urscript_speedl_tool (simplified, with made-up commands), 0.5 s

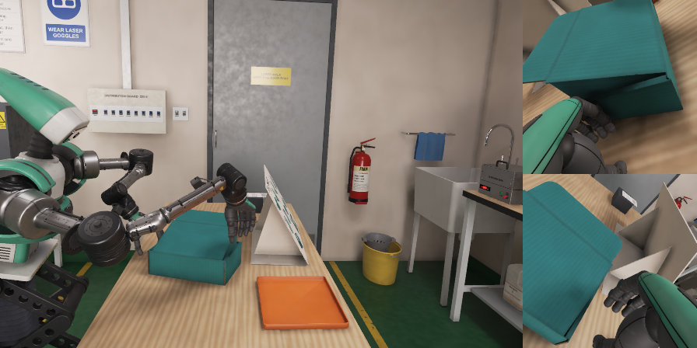R -65 399 1062, 0 100 0, 18 0 98, 39, tips 15 20 124, 21 74 125, 4 74 125, -13 75 122, -27 77 109. L -356 515 1200, 0 100 0, -97 0 -23, 40, tips 15 -19 124, 21 -74 125, 4 -74 125, -13 -74 122, -28 -77 110. Base. Camera 546, 1 20 98, 100 -3 0

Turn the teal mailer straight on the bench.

right: speedl(in_tool([-0.036, -0.058, 0.125, -0.02, -0.01, -0.34]), a=5)
right: rq_move(149)
right: set_thumb([0.000, 0.000, 0.000])
right: set_index([0.000, 0.000, 0.000])
right: set_middle([0.000, 0.000, 0.000])
right: set_ring([0.000, 0.000, 0.000])
right: set_little([0.000, 0.000, 0.000])
left: speedl(in_tool([0.000, 0.000, 0.000, 0.00, 0.00, 0.00]), a=5)
left: rq_move(148)
left: set_thumb([0.000, 0.000, 0.000])
left: set_index([0.000, 0.000, 0.000])
left: set_middle([0.000, 0.000, 0.000])
left: set_ring([0.000, 0.000, 0.000])
left: set_little([0.000, 0.000, 0.000])
set_base([0.000, 0.000, 0.000])
